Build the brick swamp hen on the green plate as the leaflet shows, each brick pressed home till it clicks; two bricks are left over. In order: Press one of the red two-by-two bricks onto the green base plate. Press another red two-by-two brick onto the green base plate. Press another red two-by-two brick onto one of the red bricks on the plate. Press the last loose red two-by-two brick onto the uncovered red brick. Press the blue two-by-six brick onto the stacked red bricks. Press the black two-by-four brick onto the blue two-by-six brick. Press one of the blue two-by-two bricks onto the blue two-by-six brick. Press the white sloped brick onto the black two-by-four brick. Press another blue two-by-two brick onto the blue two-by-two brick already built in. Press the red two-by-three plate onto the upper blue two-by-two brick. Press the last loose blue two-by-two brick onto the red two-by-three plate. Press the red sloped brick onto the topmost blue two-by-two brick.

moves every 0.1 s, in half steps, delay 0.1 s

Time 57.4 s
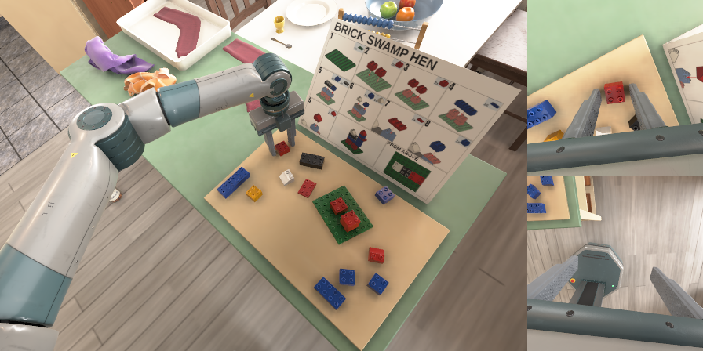C560 R538605197500600500557500418128e576549121 L487673368500600500589500545050e413595327

L501498497500500500460
L499496498500500500490
L499496498500500500490
L499496498500500500490
hold
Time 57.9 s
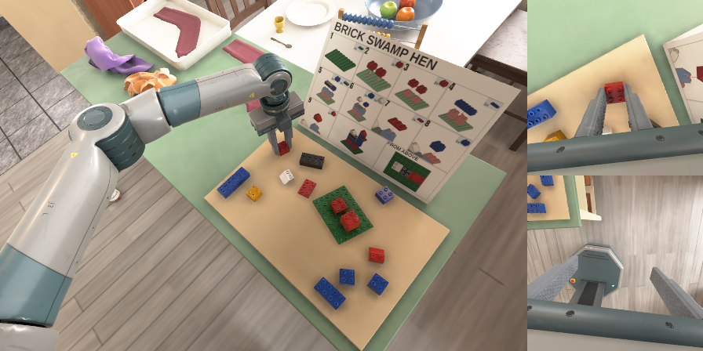C560 R538605197500600500557500418128e576549121 L487674368500600500589500545031e413595327

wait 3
L500482496
L502466492
L512444478
L525434461
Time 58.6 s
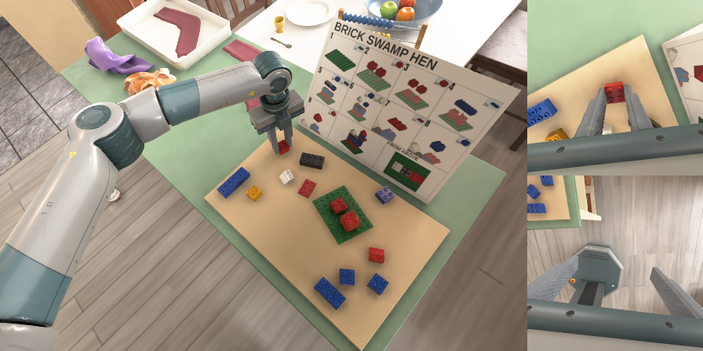C560 R538605197500600500557500418128e576549121 L488671368500600500589500545031e413594327

L544442434
L559464413500502500500
L568484402
L569494399
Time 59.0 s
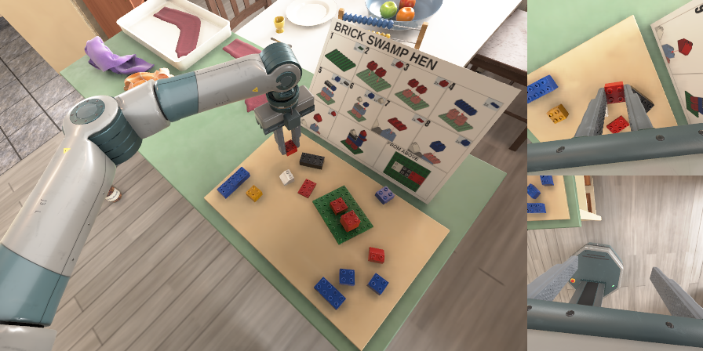C560 R538604197500600500557500418128e576549121 L495662358500600501589500545031e415591327

L571498398497502499500
L569498397
L569498397500504500500
L567500401e565498487
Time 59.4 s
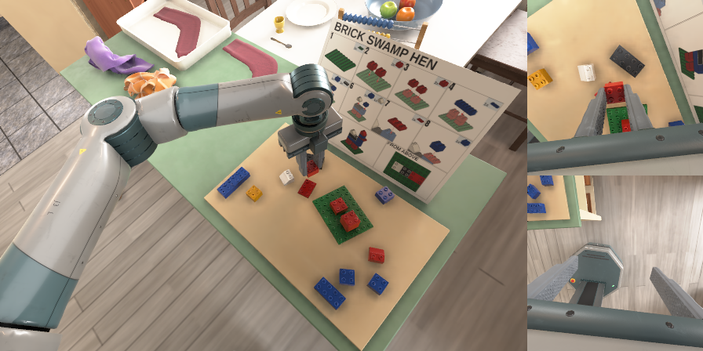C560 R538605197500600500557500418128e576549121 L507661340500600500590500544031e423592326

L560504412500502500500
L550506426
L535512447
L521514466499502498500
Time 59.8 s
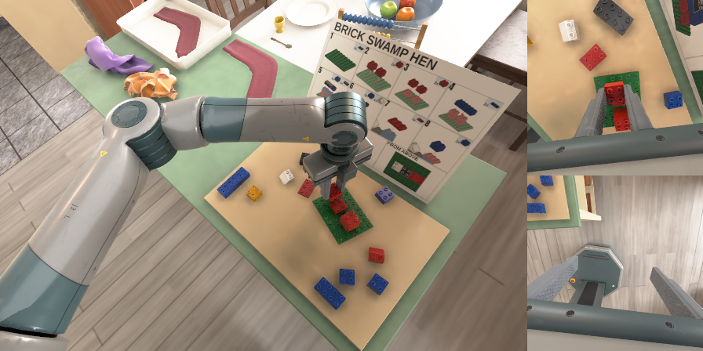C560 R539605196500600500557500418128e576549121 L519662324500600501590500543031e434592324

L508512483
hold
hold
hold
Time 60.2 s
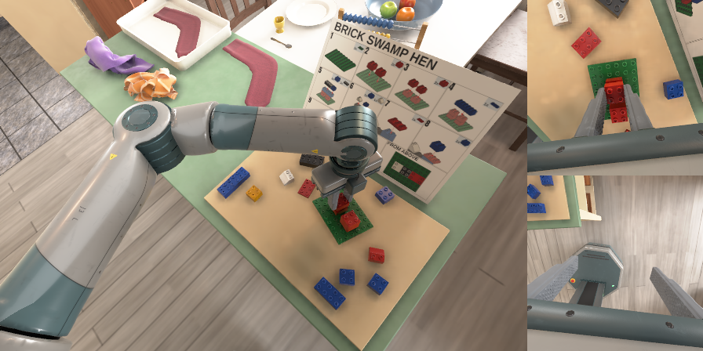C560 R538605197500600500557500418128e576549121 L522665320500600500591500542031e436593323

L499500498
L499504498
L499506498
L499506498
L499506498
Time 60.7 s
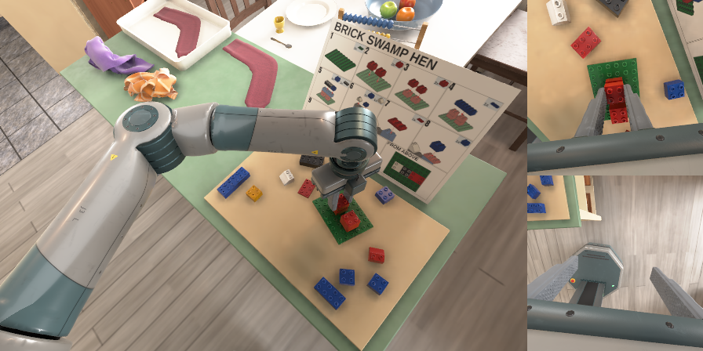C560 R538605196500600500557500418128e576549121 L522665320500600500591500542031e436593323

L499508498
L499510498
L499514498
L499518498
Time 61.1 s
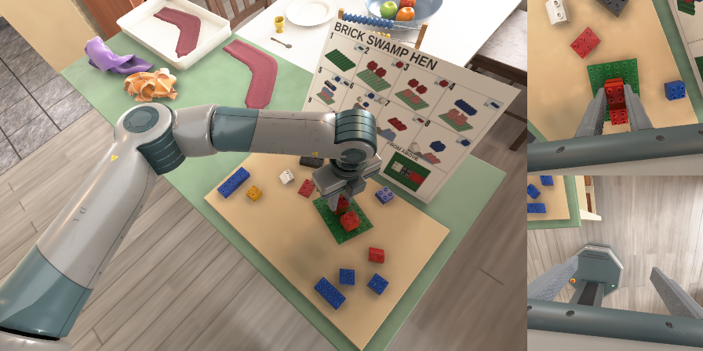C560 R538604196500600500557500418128e576549121 L522666320500600500591500542031e437594323

L499520498
L497514499
L497504499
L497498499
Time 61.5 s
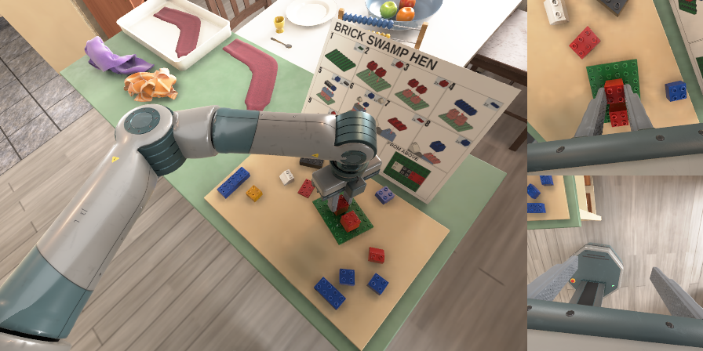C560 R538605196500600500557500418128e576549121 L522667320500600500591500542031e437594323

hold
hold
L499498498500500500519
hold
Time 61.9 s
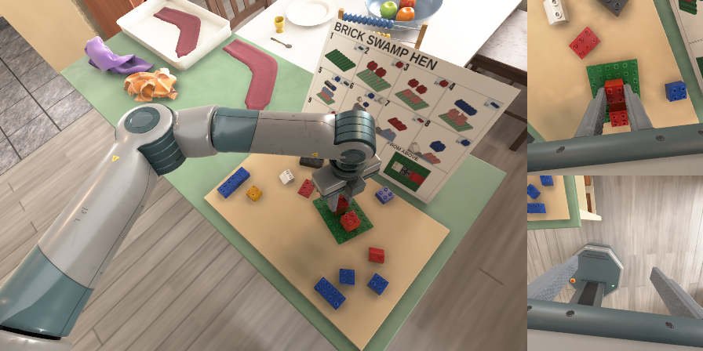C560 R539605196500600500557500418128e576549121 L522667320500600500591500542030e436594323

L499498498
hold
L499490498
L499474498
L494452499500506500500
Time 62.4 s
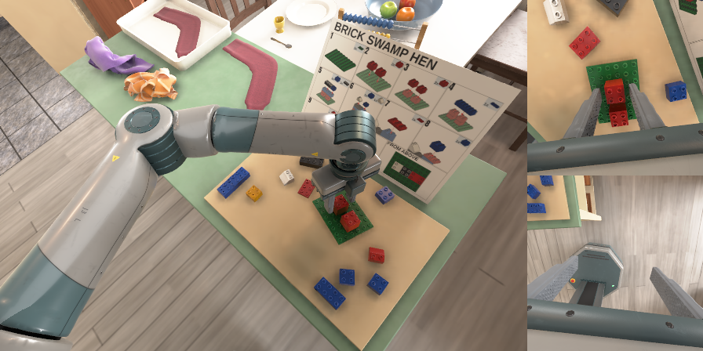C560 R538605196500600500557500418128e576549121 L522667320500600500591500542049e436594323

L485430502500518500500
L465426508500532500500
L440440514500540500500
L420464523501542502500
